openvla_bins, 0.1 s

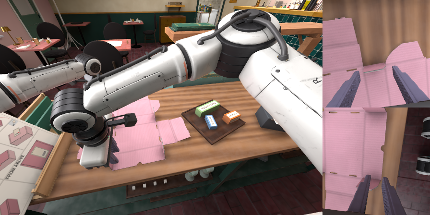R -160 164 413, -5 61 79, 14 79 -60, 26. L -252 24 601, -3 65 76, -21 -75 63, 74. Base. Head -12 42. Camera 516, 0 -74 -67

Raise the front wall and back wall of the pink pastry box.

119 141 125 128 127 125 52 128 128 128 128 128 128 147 128 128 128 128 128
